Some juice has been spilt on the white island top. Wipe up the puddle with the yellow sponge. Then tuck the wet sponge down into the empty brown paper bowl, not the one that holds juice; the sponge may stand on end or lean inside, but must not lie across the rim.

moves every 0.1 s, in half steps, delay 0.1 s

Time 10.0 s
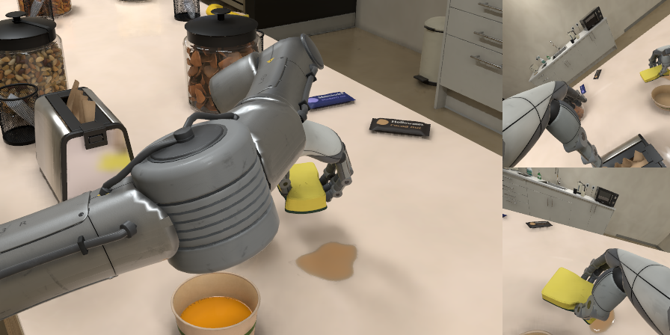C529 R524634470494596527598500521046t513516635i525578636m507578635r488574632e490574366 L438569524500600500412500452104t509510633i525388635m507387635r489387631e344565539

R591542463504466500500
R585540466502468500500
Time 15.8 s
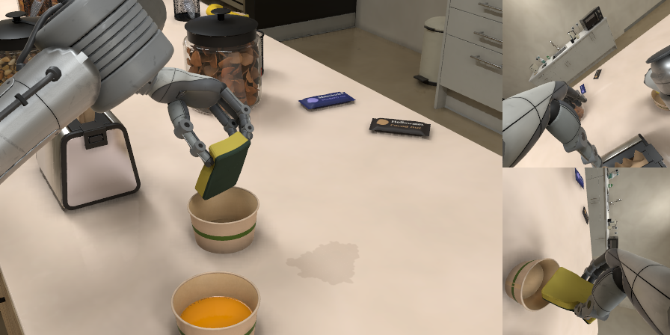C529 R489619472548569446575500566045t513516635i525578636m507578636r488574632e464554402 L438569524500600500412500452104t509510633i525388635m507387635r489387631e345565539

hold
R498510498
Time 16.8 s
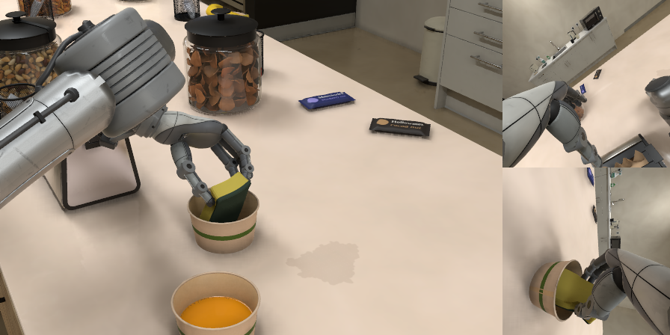C529 R489636472548569446575500566045t513516635i525578636m507578636r488574632e466563406 L438569525500600500412500452104t509510633i525388635m507387635r489387631e345565539

hold
R498498498
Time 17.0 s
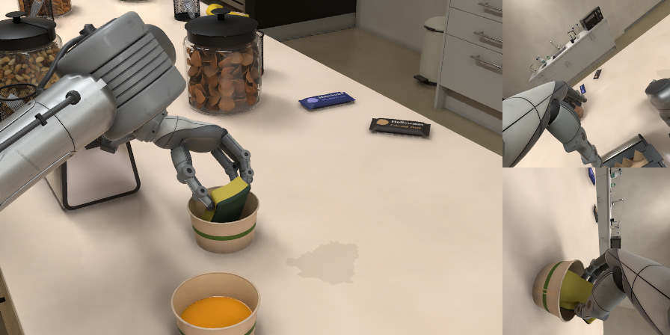C529 R489638472548569446575500567045t513516635i525578636m507578636r488574632e466564407 L438569524500600500412500452104t509510633i525388635m507387635r489387631e345565539

hold
Rt501505500m500499500r500498499
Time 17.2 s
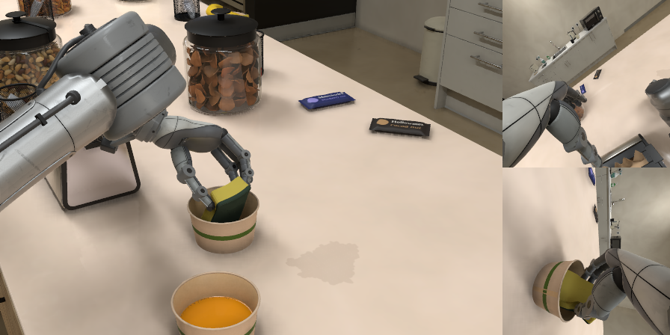C529 R489638472548569446575500567045t513516635i525578636m507578636r488574632e466564406 L438569524500600500412500452104t509510633i525388635m507387635r489387631e345565539

Rt500502500i500503500m500503500r500504500
R498496498t499495499i500511500m500511500r500512500
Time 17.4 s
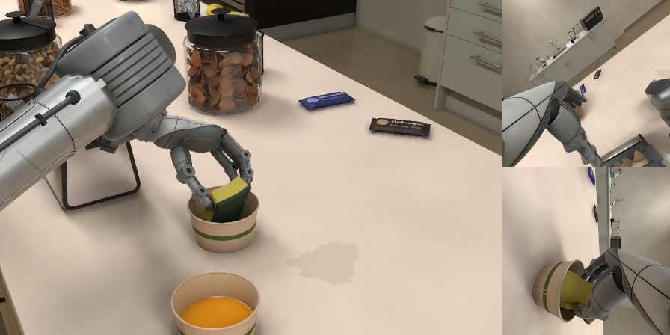C529 R489638472548569446575500567046t513516635i525578636m507578636r488574632e466564407 L438569525500600500412500452104t509510633i525388635m507387635r489387631e345565539

R498494498t499491499i500516500m500516500r501519499
R498494498t499492499i500513499m500513499r501517499
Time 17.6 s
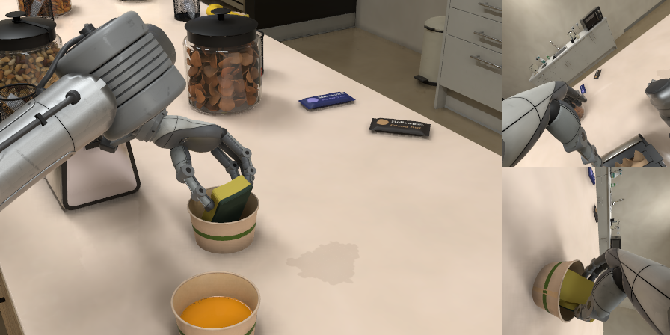C529 R489637472548569446575500567058t512512634i525586636m507586636r488584632e466564407 L438569525500600500412500452104t509510633i525388635m507387635r489387631e345565539

R496494500r500511499
R496492500t500498500i500502500r500504500
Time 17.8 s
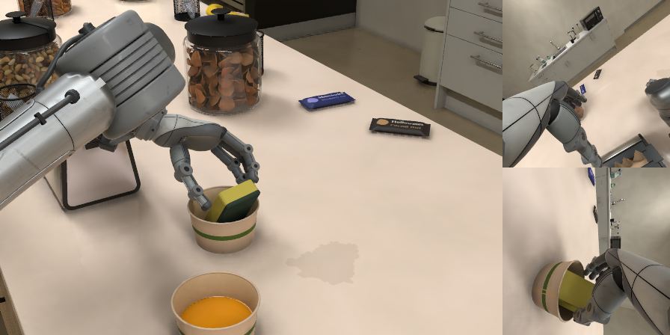C529 R489637473548569446575500567072t511507634i525595635m507595635r489595631e466563407 L438569525500600500412500452104t509510633i525388635m507387635r489387631e345565539

R494484503r499500500
R491472507r500499500
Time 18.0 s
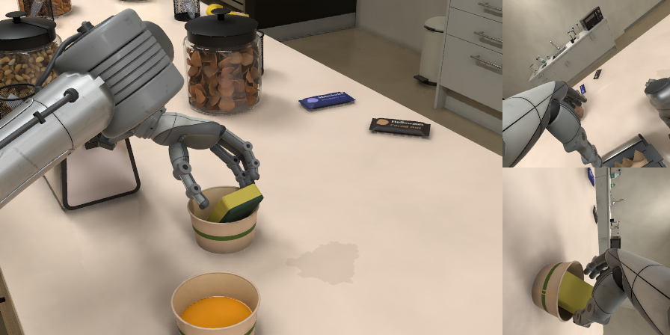C529 R488636473548569446575500567074t511506634i525596635m507596635r489597631e466563407 L438569525500600500412500452104t509510633i525388635m507387635r489387631e345565539

R484454514
R479436520
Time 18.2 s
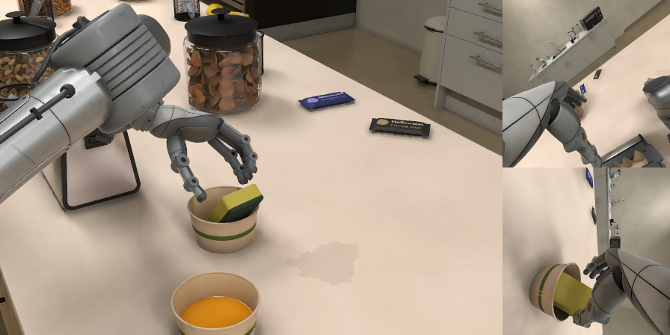C529 R487633474548569446575500567074t511506634i525596636m507596635r488597631e465562407 L438569525500600500412500452104t509510633i525388635m507387635r489387631e345565539

R477416519
R480406518
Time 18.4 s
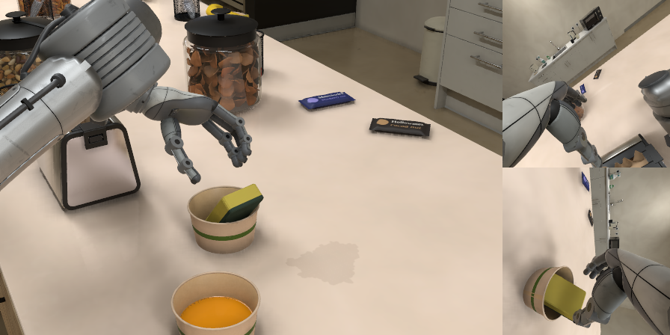C529 R485625477548569446575500567074t511506634i525596636m507596635r489597631e462559408 L438569525500600500412500452104t509510633i525388635m507387635r489387631e345565539

R482406516
R484414514
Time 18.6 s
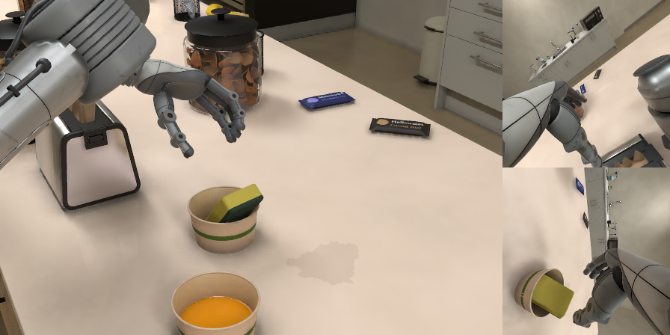C529 R483615479548569446575500567074t511506634i525596636m507596635r489596631e459554408 L438569525500600500412500452104t509510633i525388635m507387635r489387631e345565539

R487436510
R491460505
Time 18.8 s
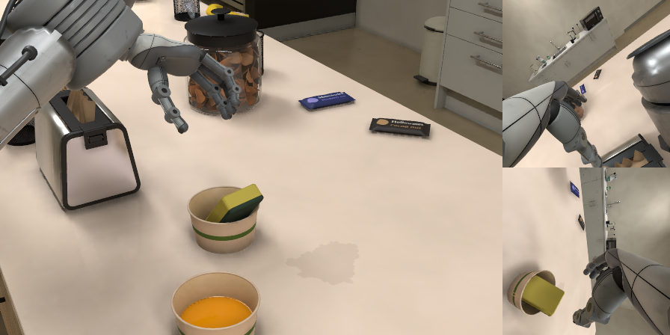C529 R481606481548569446575500567074t511506634i525596636m507596635r489596631e456550408 L438569524500600500412500452104t509510633i525388635m507387635r489387631e345565539

R496482500
hold
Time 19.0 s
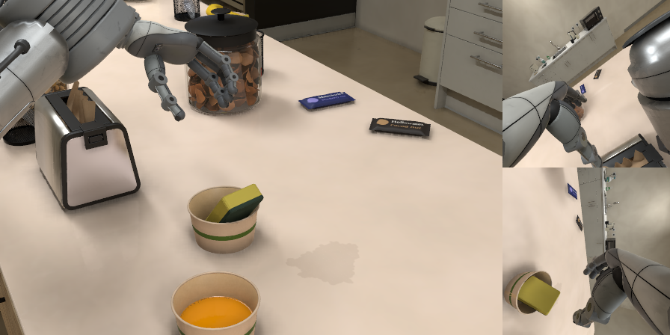C529 R480604482548569446575500567074t511506634i525596636m507596635r489596631e455549408 L438569525500600500412500452104t509510633i525388635m507387635r489387631e345565539

hold
hold
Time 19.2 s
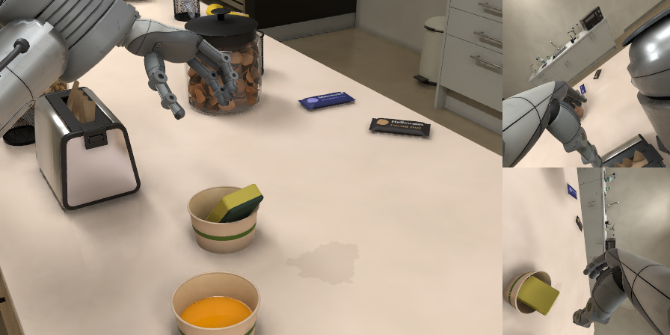C529 R480603482548569446575500567074t511506634i525596636m507596635r489596631e454548408 L438569525500600500412500452104t509510633i525388635m507387635r489387631e345565539

hold
hold
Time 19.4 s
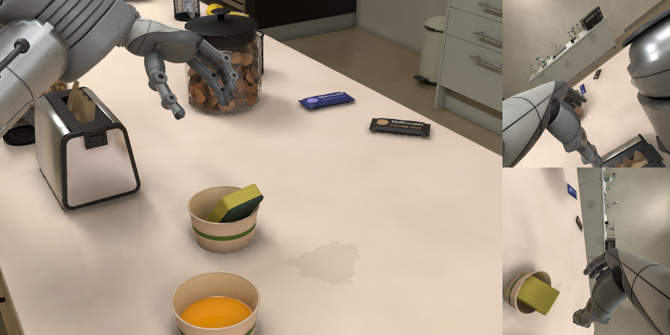C529 R480603482548569446575500567074t511506634i525596636m507596635r489596631e454548408 L438569525500600500412500452104t509510633i525388635m507387635r489387631e345565539

hold
hold
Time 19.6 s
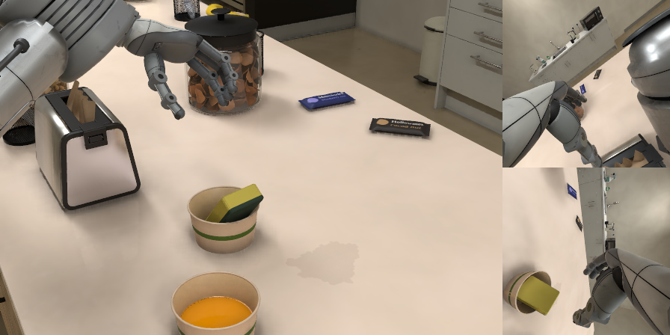C529 R480603482548569446575500567074t511506634i525596636m507596635r489596631e454548408 L438569525500600500412500452104t509510633i525388635m507387635r489387631e345565539

hold
hold
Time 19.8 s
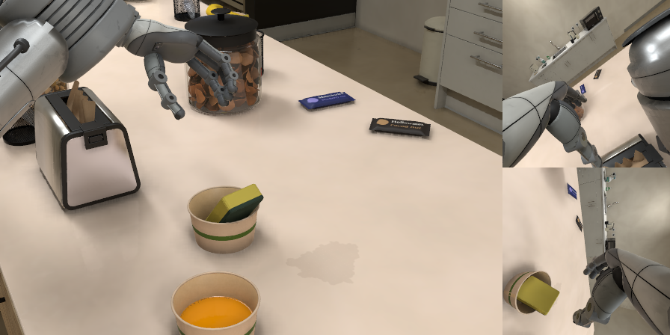C529 R480603482548569446575500567074t511506634i525596636m507596635r489596631e454548408 L438569525500600500412500452104t509510633i525388635m507387635r489387631e345565539

hold
hold
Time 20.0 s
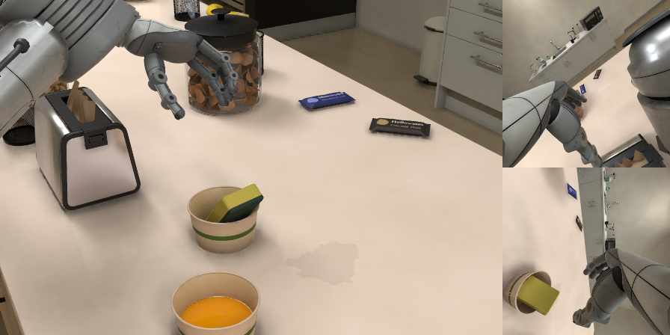C529 R480603482548569446575500567074t511506634i525596636m507596635r489596631e454548408 L438569525500600500412500452104t509510633i525388635m507387635r489387631e345565539

hold
hold
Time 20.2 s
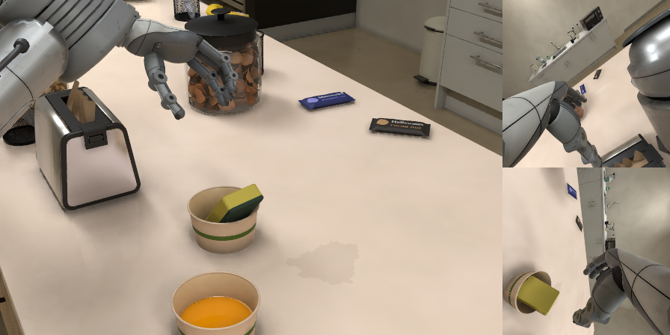C529 R480603482548569446575500567074t511506634i525596636m507596635r489596631e454548408 L438569525500600500412500452104t509510633i525388635m507387635r489387631e345565539

hold
hold
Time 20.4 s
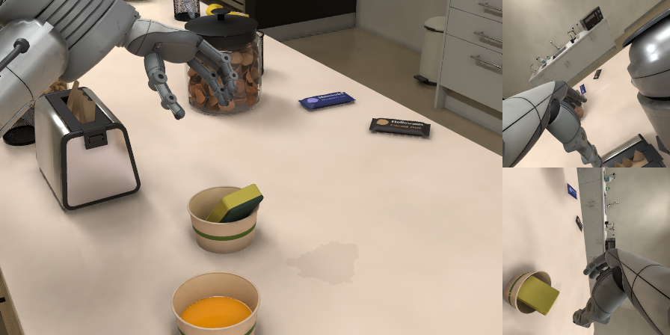C529 R480603482548569446575500567074t511506634i525596636m507596635r489596631e454548408 L438569525500600500412500452104t509510633i525388635m507387635r489387631e345565539

done
